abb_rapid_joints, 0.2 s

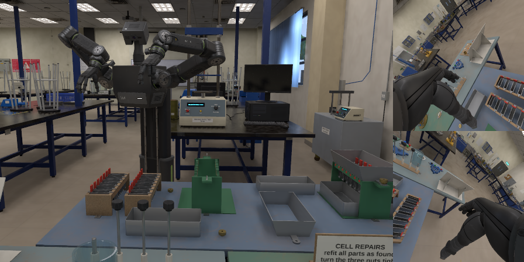R joints 143 23 -115 127 -89 66 -80, 413 -27 496, 0 0 -100, 100 0 0, 81, tips 13 -10 103, 18 89 104, 3 90 105, -11 90 102, -24 88 86. L joints -1 112 21 117 98 -65 37, 458 340 544, 0 0 -100, -100 0 0, 81, tips 13 11 103, 20 -89 104, 5 -89 105, -9 -34 56, -18 -32 51. Torso joints 912. Base. Camera 1538 1097 562, -88 -43 -17, -44 90 1
T_ROB_R: MoveAbsJ [143.1,23.4,-115.1,127.2,-89.0,66.4,-79.6], vmax, fine, tool0;
T_ROB_R: g_MoveTo 80.6;
T_ROB_R: Set_thumb [12.5,-10.3,103.3];
T_ROB_R: Set_index [17.8,89.0,104.3];
T_ROB_R: Set_middle [3.3,89.6,105.3];
T_ROB_R: Set_ring [-10.5,89.9,102.2];
T_ROB_R: Set_little [-23.7,87.8,85.8];
T_ROB_L: MoveAbsJ [-1.1,112.4,21.0,117.4,97.6,-65.2,37.1], vmax, fine, tool0;
T_ROB_L: g_MoveTo 80.6;
T_ROB_L: Set_thumb [12.7,10.6,103.2];
T_ROB_L: Set_index [19.9,-88.9,104.3];
T_ROB_L: Set_middle [5.3,-89.5,105.3];
T_ROB_L: Set_ring [-8.5,-33.8,55.8];
T_ROB_L: Set_little [-17.5,-32.4,50.6];
Set_torso [912.2];
Set_base [0.0,0.0,0.0];

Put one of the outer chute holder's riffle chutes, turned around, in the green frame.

T_ROB_R: MoveAbsJ [143.2,22.9,-114.8,127.1,-88.8,66.6,-79.3], vmax, fine, tool0;
T_ROB_L: MoveAbsJ [-0.4,111.7,20.6,117.5,97.4,-65.7,36.7], vmax, fine, tool0;
T_ROB_L: Set_thumb [12.6,10.3,103.3];
T_ROB_L: Set_index [19.9,-89.0,104.3];
T_ROB_L: Set_middle [4.9,-89.5,105.3];
T_ROB_L: Set_ring [-8.6,-34.2,55.8];
T_ROB_L: Set_little [-17.3,-32.4,50.5];
Set_base [12.9,-20.8,-4.5];
